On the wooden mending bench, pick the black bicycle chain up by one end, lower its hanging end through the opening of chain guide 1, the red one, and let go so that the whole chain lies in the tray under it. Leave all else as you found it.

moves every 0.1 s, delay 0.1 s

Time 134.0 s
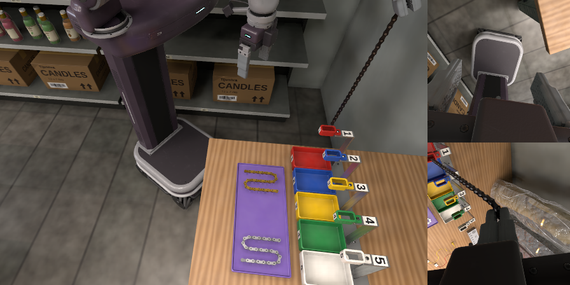C554 R575547347556579475581442498005e479502389 L529617402500600501436500423094e513502438

R498504501
R498504501
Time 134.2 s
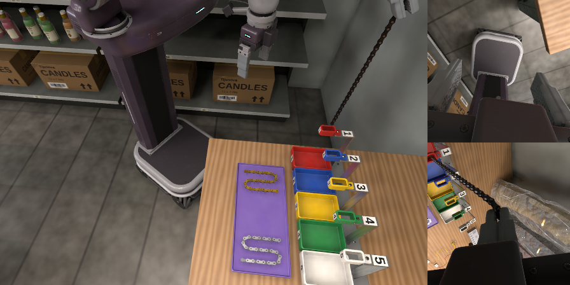C554 R574548347556579475581442498005e479502389 L529617402500600501436500423094e513502438

R498505501
R498506502
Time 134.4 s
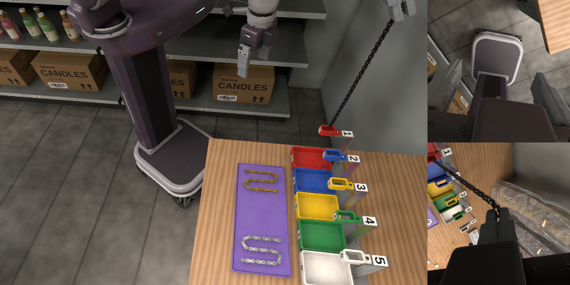C554 R574550347556579475581442498005e479502389 L529617402500600501436500423094e513502438

R498506502
R499505501
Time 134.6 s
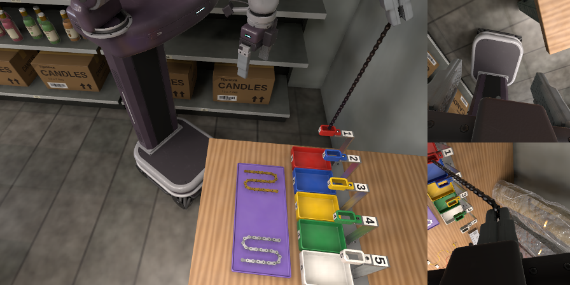C554 R574552347556579475581442498005e478502390 L529617402500600501436500423094e513502438

R499505501
R498507501
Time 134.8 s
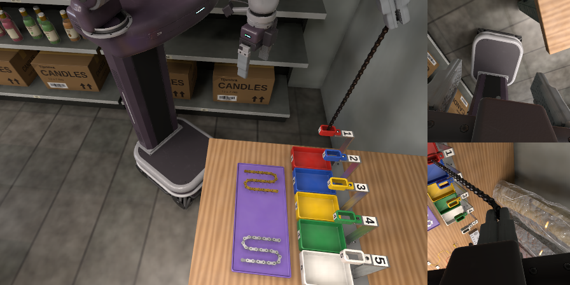C554 R574553347556579475581442498005e479502390 L529617402500600501436500423094e513502438

R499512501
R499518501
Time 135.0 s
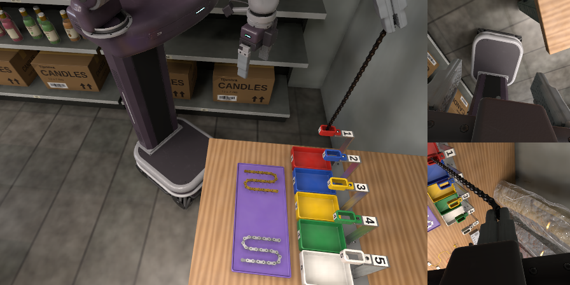C554 R574555347556579475581442498005e479502389 L529617402500600501436500423094e513502438

R499524501
R499529501
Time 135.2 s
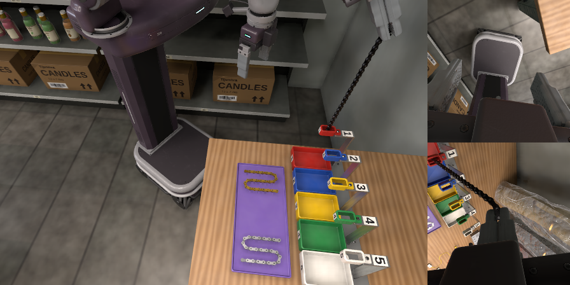C554 R574560347556579475581442498005e479504389 L529617402500600501436500423094e513502438

R498535501
R498538501
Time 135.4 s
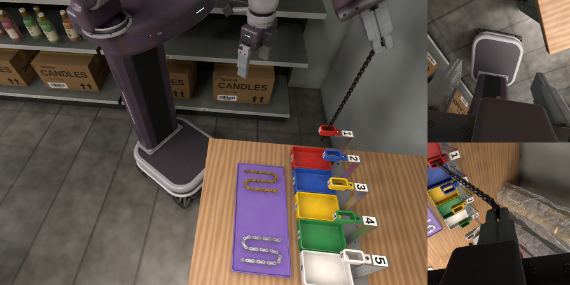C554 R574567347556579475581442498005e481505389 L529617402500600501436500423094e513502438

R499540501
R499541501
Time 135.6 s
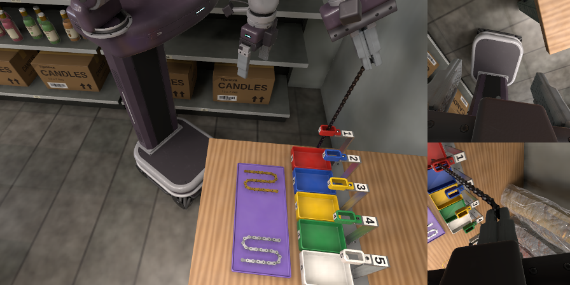C554 R574576347556579475581442498005e482508388 L529617402500600501436500423094e513502438

R498542501
R498541501
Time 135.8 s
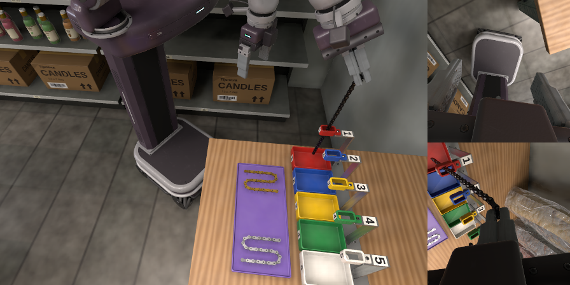C554 R574586347556579475581442498005e485512387 L529617402500600501436500423094e513502438

R499541501
R499540501
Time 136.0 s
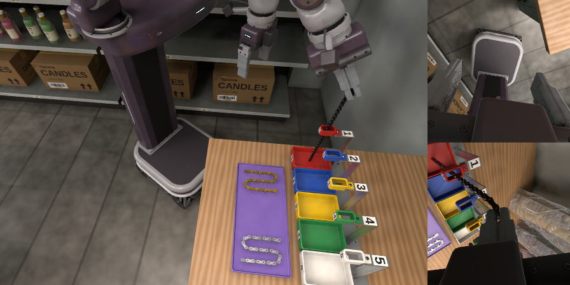C554 R574595347556579475581442498005e487516386 L529617402500600501436500423094e513502438

R498539501
R499536501
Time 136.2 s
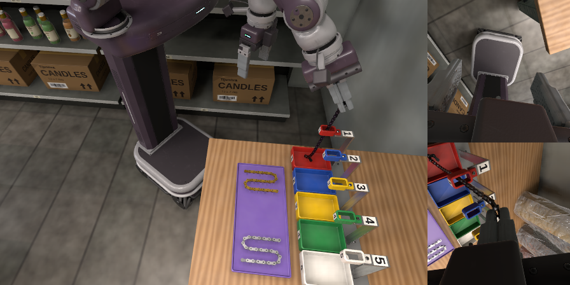C554 R574605347556579475582442498005e490521384 L529617402500600501436500423094e513502438

R499529501
R499522502
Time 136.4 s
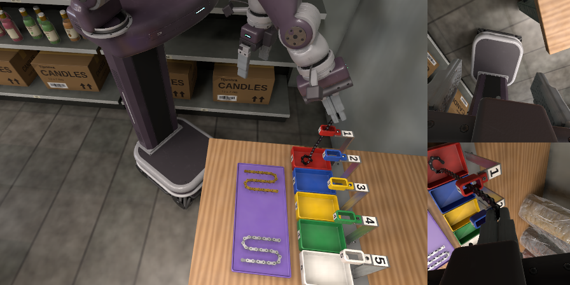C554 R574612347556579475582442498005e492525384 L529617402500600501436500423094e513502439

R499515502
R499509501
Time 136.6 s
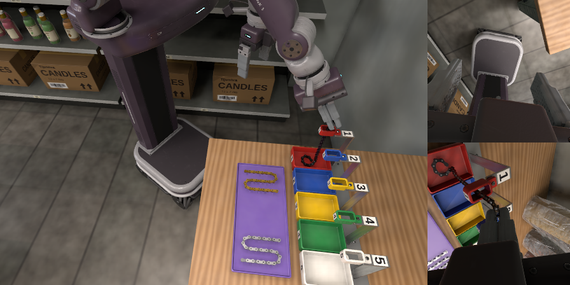C554 R574617347556579475581442498005e493527383 L529617402500600501436500423094e513502439

hold
R499500501
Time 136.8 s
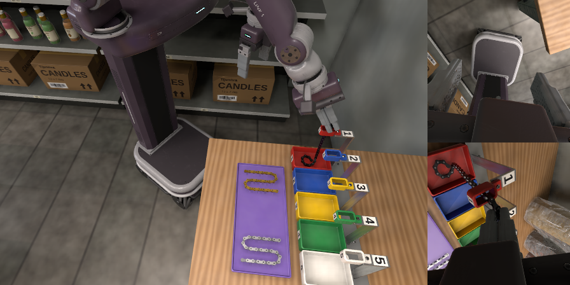C554 R574619347556579475581442498005e493528383 L529617402500600501436500423094e513502439

hold
R499499501
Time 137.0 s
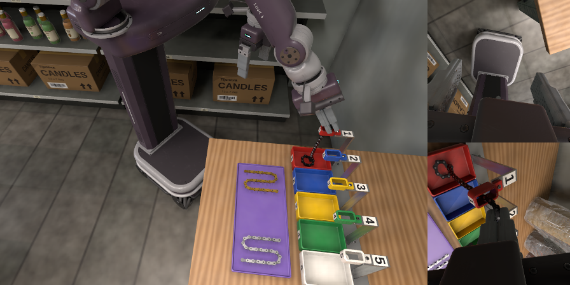C554 R574619347556579475581442498005e493528383 L529617402500600501436500423094e513502438

hold
hold
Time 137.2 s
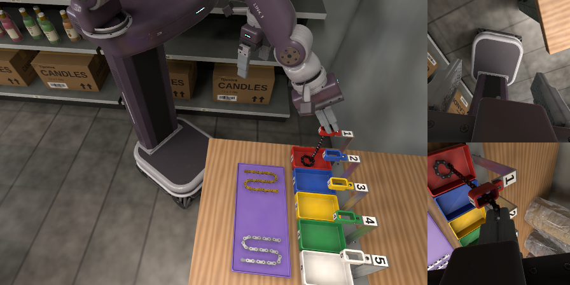C554 R574619347556579475581442498005e493528383 L529617402500600501436500423094e513502438

hold
hold
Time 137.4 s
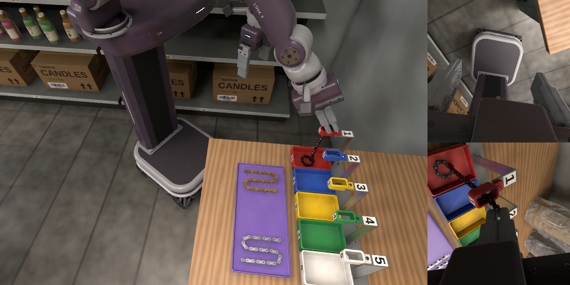C554 R574619347556579475581442498005e493528383 L529617402500600501436500423094e513502438

hold
hold
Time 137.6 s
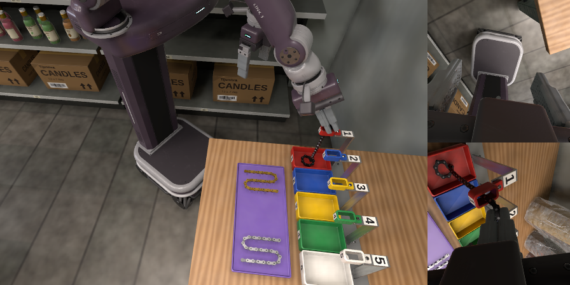C554 R574619347556579475581442498005e493528383 L529617402500600501436500423094e513502438

hold
hold
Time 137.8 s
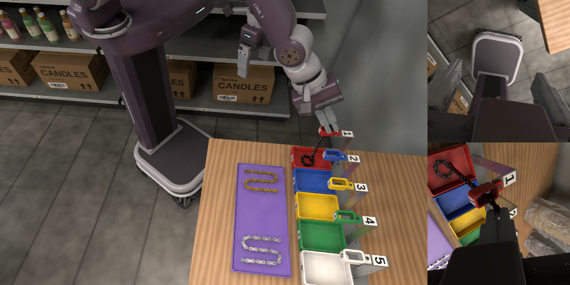C554 R574619347556579475581442498005e493528383 L529617402500600501436500423094e513502438

hold
hold
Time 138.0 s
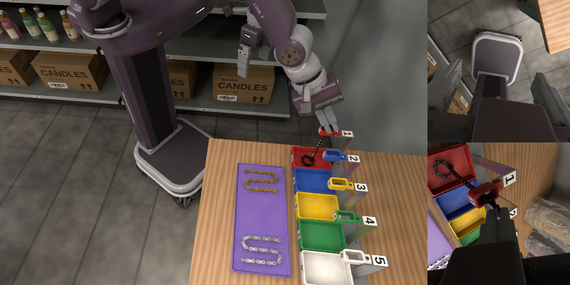C554 R574619347556579475581442498005e493528383 L529617402500600501436500423094e513502438

hold
hold
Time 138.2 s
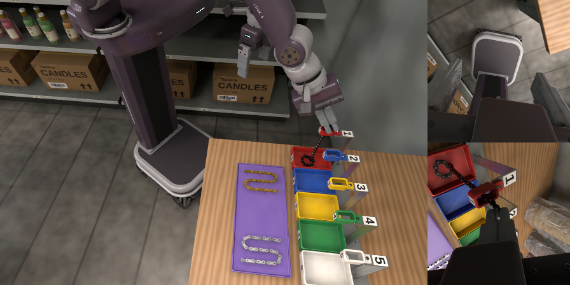C554 R574619347556579475581442498005e493528383 L529617402500600501436500423094e513502438

hold
hold
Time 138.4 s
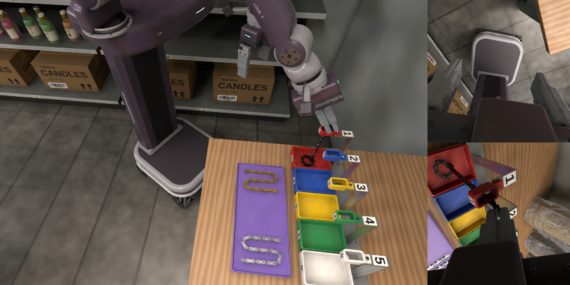C554 R574619347556579475581442498005e493528383 L529617402500600501436500423094e513502438

R499499501500500500519
hold
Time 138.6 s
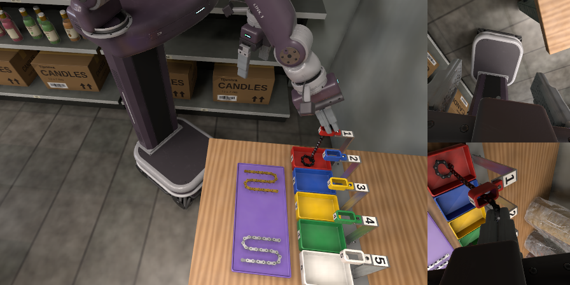C554 R574619347556579475581442498005e493528383 L529617402500600501436500423094e513502438

hold
hold
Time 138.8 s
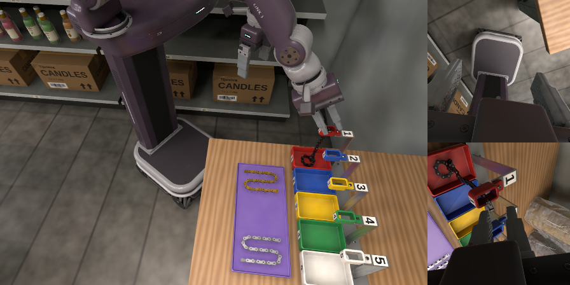C554 R574619347556579475581442498024e493528383 L529617402500600501436500423094e513502438

R500499501500500500504
R499498501
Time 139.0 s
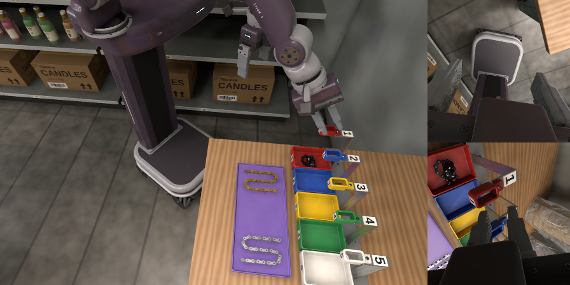C554 R574619347556579475581442498028e493528383 L529617402500600501436500423094e513502438

R498496501500500500517
R496489502
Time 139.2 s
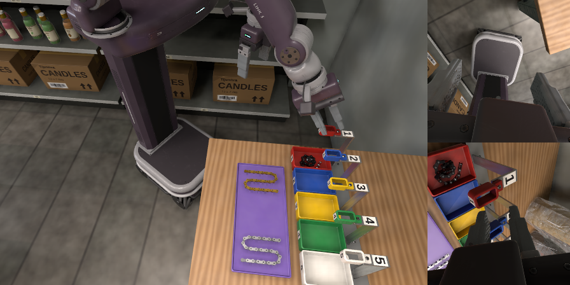C554 R574618347556579475581442498042e493528383 L529617402500600501436500423094e513502438

R494482503500500500527
R492475504
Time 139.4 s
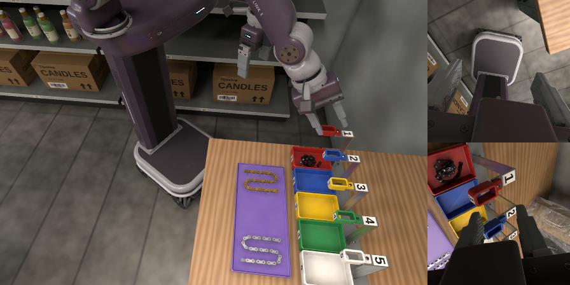C554 R573617348556579475581442498045e492526383 L529617402500600501436500423094e513502438

R490470505500500500522
R490470505
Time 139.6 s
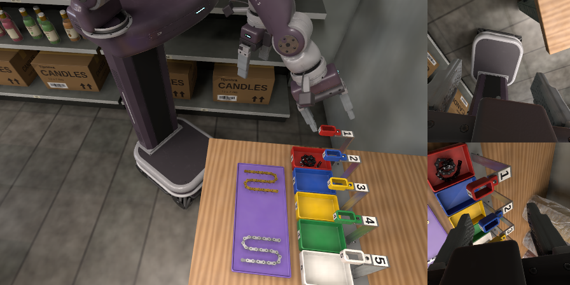C554 R572611348556579475581442498072e490522384 L529617402500600501436500423094e513502438

R492474504
R495482503
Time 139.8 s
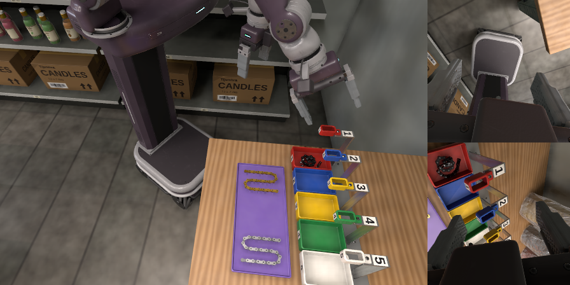C554 R569605349556579475581442498094e487517386 L529617402500600501436500423094e513502438

R497490502
R499495502
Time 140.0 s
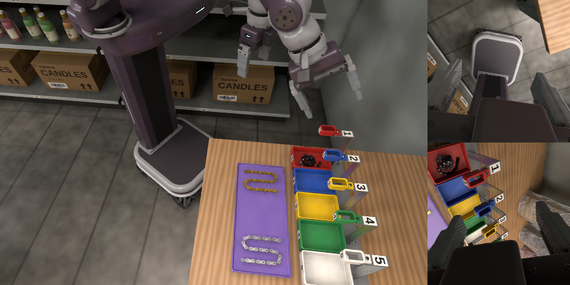C554 R568601350556579475581442498094e484514387 L529617402500600501436500423094e513502438

R499498501
hold
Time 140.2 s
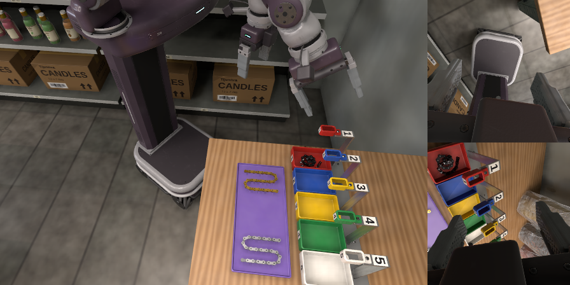C554 R568600350556579475581442498094e484514387 L529617402500600501436500423094e513502438

hold
hold
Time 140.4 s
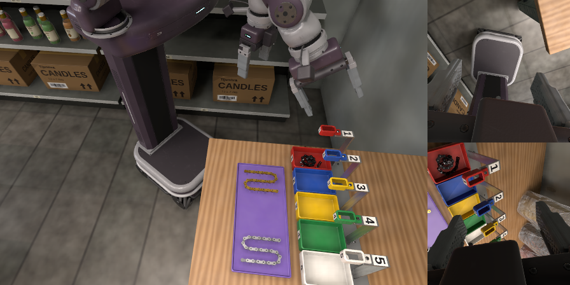C554 R568600350556579475581442498094e484513387 L529617402500600501436500423094e513502438

hold
hold
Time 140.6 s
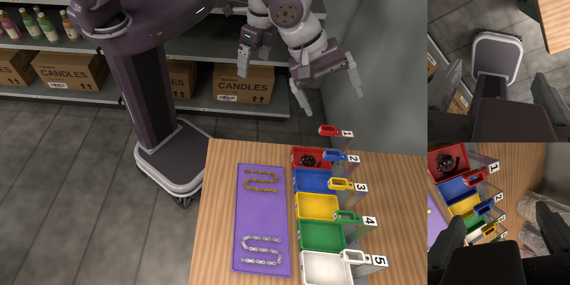C554 R568600350556579475581442498094e484513387 L529617402500600501436500423094e513502438

hold
hold
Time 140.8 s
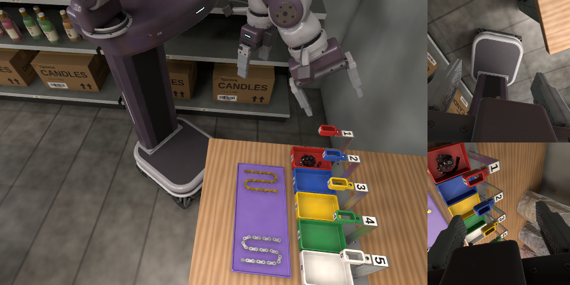C554 R568600350556579475581442498094e484514387 L529617402500600501436500423094e513502438

hold
hold
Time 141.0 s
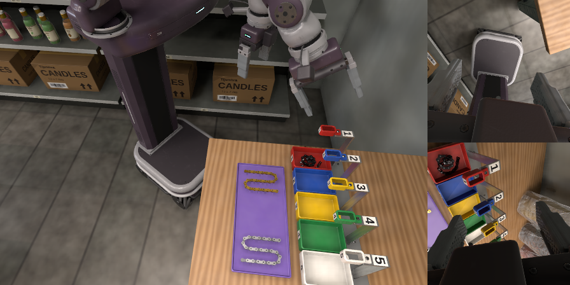C554 R568600350556579475581442498094e484514387 L529617402500600501436500423094e513502438

done
